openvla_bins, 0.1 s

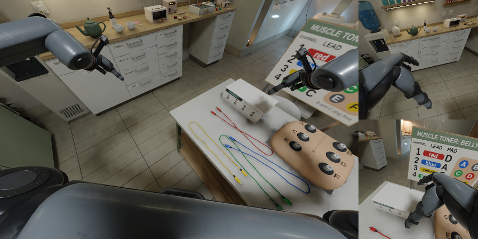R 423 -141 500, -22 18 96, 83 -48 28, 71, tips 17 -13 122, 29 105 124, 6 44 75, -13 40 67. L -297 -220 548, 31 22 92, 68 63 -38, 71, tips 17 13 122, 29 -105 124, 6 -44 75, -13 -40 67. Base. Head 7 54. Camera 603, 0 -58 -81

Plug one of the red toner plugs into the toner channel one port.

128 131 131 128 128 128 189 128 128 128 128 128 128 128 128 128 128 128 128 128 131 131 128 128 128 189 128 128 128 128 128 128 128 128 128 128 128 128 128 128 128 128 128
